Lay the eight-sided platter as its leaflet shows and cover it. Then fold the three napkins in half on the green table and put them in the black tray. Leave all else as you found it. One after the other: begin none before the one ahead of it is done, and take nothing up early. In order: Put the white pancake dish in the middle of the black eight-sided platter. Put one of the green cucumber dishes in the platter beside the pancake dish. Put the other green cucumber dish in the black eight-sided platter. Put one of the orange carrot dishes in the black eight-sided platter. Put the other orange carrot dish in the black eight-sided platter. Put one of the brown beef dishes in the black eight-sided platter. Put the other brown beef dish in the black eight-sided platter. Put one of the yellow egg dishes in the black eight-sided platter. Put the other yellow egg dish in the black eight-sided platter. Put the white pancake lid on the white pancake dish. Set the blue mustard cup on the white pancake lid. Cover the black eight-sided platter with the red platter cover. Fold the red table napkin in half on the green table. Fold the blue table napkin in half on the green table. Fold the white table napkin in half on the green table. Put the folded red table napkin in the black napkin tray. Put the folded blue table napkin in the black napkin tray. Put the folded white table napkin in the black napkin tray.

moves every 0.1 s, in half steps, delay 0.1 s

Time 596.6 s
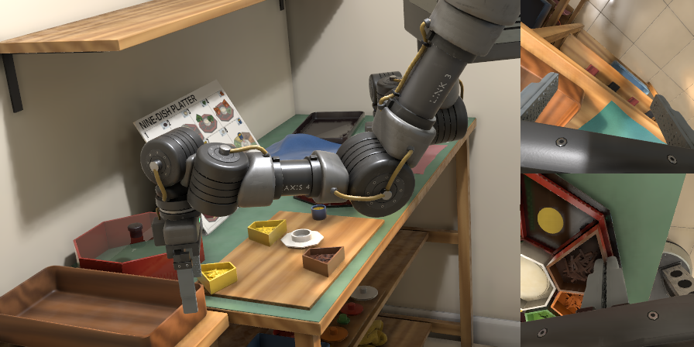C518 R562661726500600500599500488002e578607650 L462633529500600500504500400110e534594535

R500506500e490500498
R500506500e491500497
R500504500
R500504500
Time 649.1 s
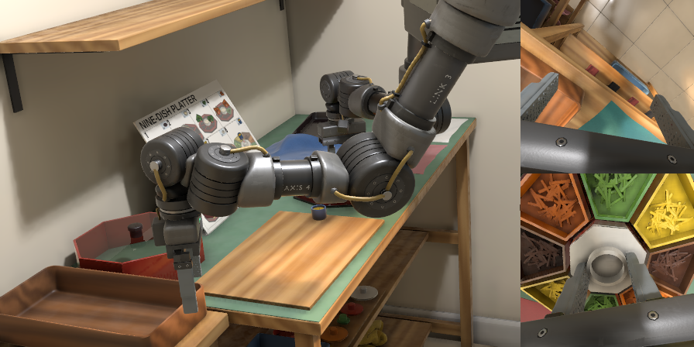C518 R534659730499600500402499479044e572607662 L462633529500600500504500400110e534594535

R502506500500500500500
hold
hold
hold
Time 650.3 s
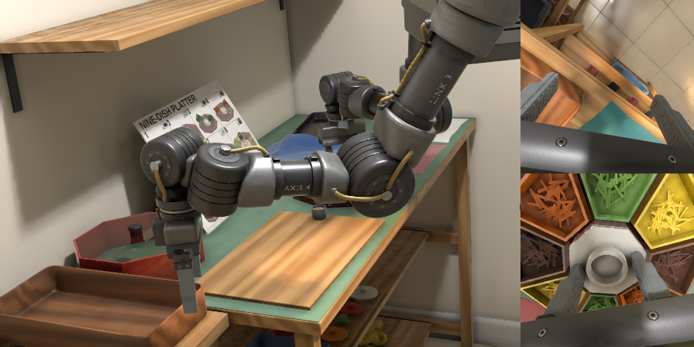C518 R535659730500600500402500479056e572607662 L462633529500600500504500400110e534594535

hold
R502496500
R500492498
R497486494
R494482485
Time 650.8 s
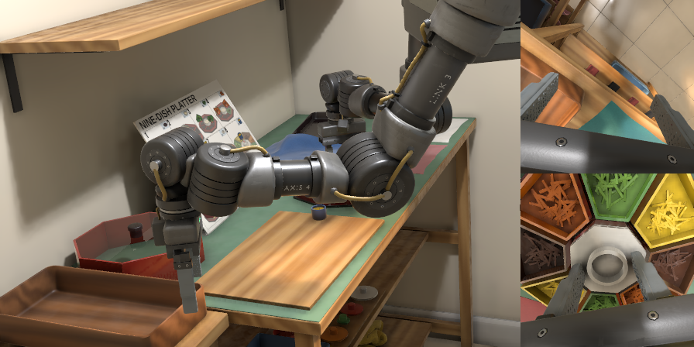C518 R534658730500600500402500479056e572607662 L462633529500600500504500400110e534594535

R489482467
R482486448500500500497
R473492425
R467498412
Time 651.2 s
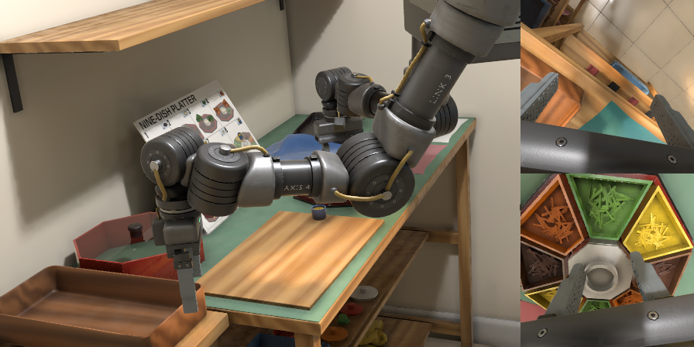C518 R532655722500600500402500479053e574607659 L462633529500600500504500400110e534594535

R463502402
R463504402
R463504400
R463502402498502502500
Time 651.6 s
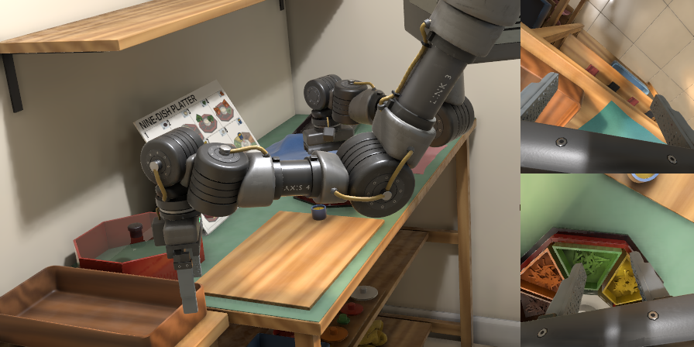C518 R524655702500600501402500479053e581607652 L462633529500600500504500400110e534594535

R464504406498502500497
R467506414
R474508435
R483510456
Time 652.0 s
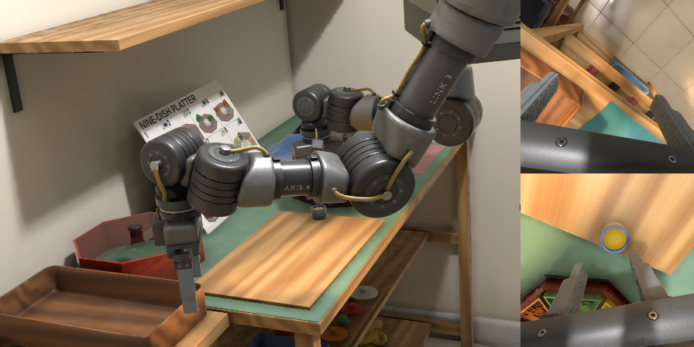C518 R517656684500600500402500480050e587607650 L462633529500600500504500400110e534594535

R491508477
R497506490
R498504498
hold
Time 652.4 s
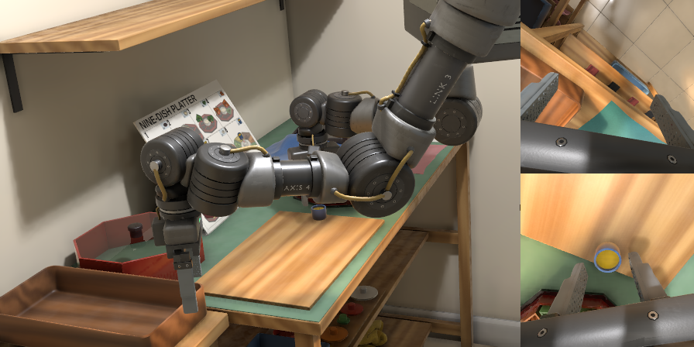C518 R516658680500600500402500480050e588607651 L462633529500600500504500400110e534594535

R500500500
hold
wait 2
R500502500
R500506500
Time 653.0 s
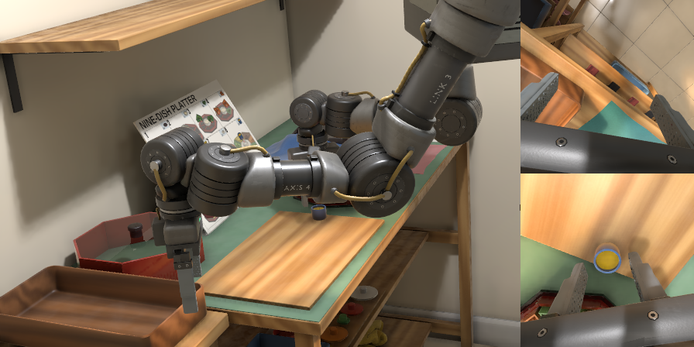C518 R516658680500600500402500480050e587607650 L462633529500600500504500400110e534594535

R500508502
R502510502
R502510502
R500510500
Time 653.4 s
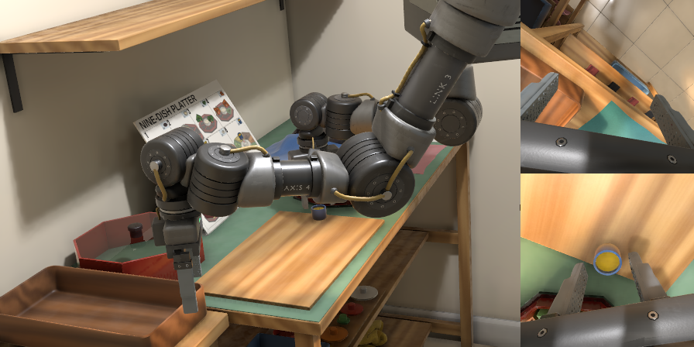C518 R516660680500600500402500480050e587607650 L462633529500600500504500400110e534594535

R500510500
R500510500
R500510500
R500510500
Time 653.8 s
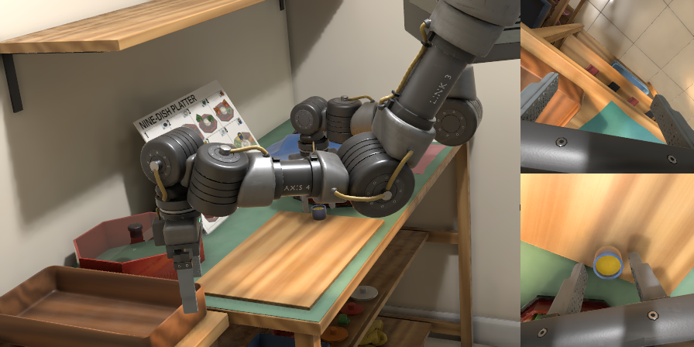C518 R516662680500600500402500480050e587607650 L462633529500600500504500400110e534594535

R500508500
hold
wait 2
R500500500500500502460
R500500500500500500460
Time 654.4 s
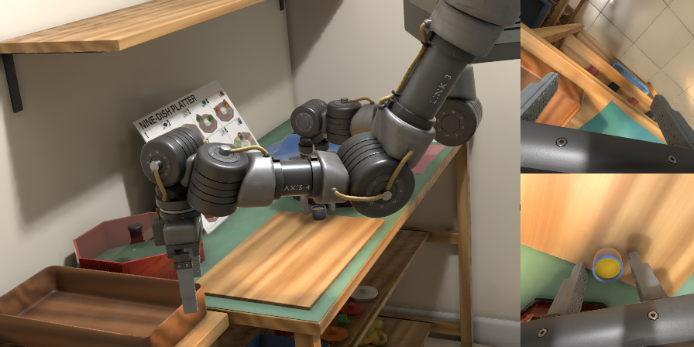C518 R516663680500600500402500480050e587607649 L462633529500600500504500400110e534594535

R500500500500500500460
R500500500500500500460
R500500500500500500490
R500500500500500500490
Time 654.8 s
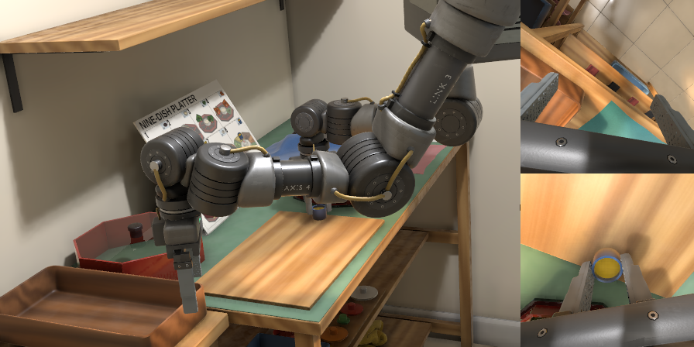C518 R516663680500600500402500480033e587607649 L462633529500600500504500400110e534594535

R500500500500500500490
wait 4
R500496500
R502490500
R502482500
R502474502
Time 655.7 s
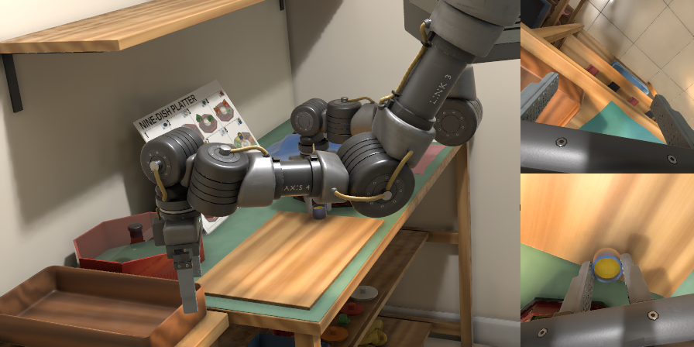C518 R516663680500600500402500480033e587607649 L462633529500600500504500400110e534594535

R501470506
R504470514
R510476529
R517482546
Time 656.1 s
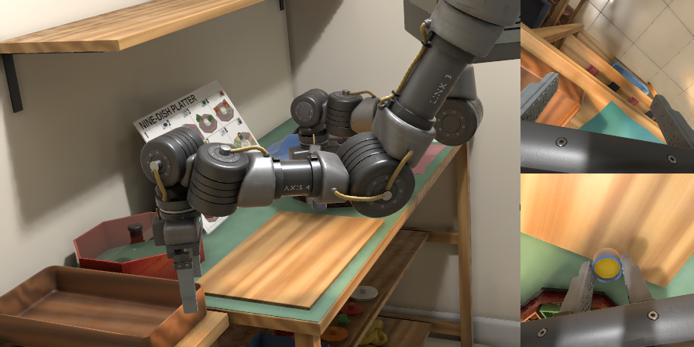C518 R516657681500600500402499480033e587607650 L462633529500600500504500400110e534594535

R521488558
R524492567
R525494573
R525494573
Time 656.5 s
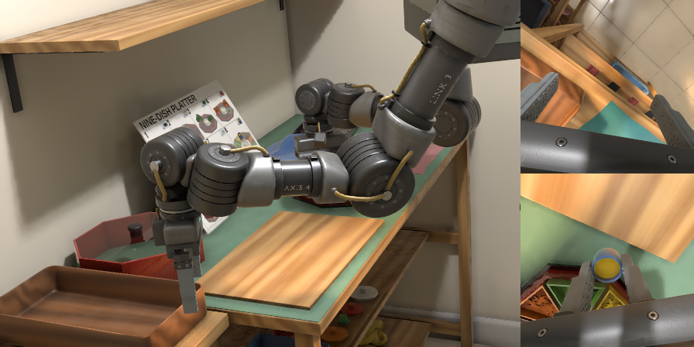C518 R520654690499600499402499480033e585607650 L462633529500600500504500400110e534594535

R527494573
R527494573
R527494571
R525494571
